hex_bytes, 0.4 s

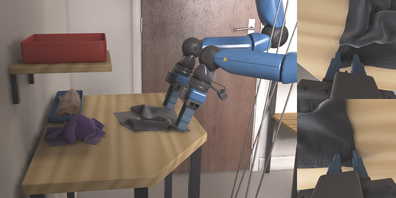R 73 384 1314, -37 92 -9, -22 0 98, 28. L 102 384 1100, -38 93 -2, -4 0 100, 28. Base. Camera 402, 0 27 96, 100 0 0

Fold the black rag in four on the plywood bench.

6EB82178E800800800B2C6ED7E2790800800800B40800800800
